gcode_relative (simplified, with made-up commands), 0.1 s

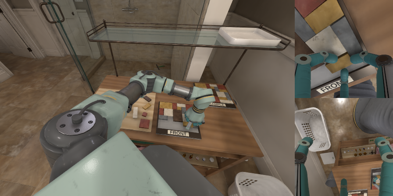R 367 -265 235, 0 0 -100, 0 100 0, 142, tips 0 -82 147, 71 41 147, -71 41 147. L 510 142 25, 0 0 -100, 62 -79 0, 31, tips 0 23 133, 21 -11 133, -20 -10 133. Base. Head 47 46. Camera 81 58 622, 47 51 -72, 73 -68 0

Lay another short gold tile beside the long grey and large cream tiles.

T2 G91 G1 X0.0 Y0.0 Z0.0 A0.0 B0.0 C0.0 S15.8
T2 M100 (thumb) 0.0 2.0 1.0
T2 M100 (index) 2.9 -1.0 1.9
T2 M100 (middle) -2.5 -0.5 1.5
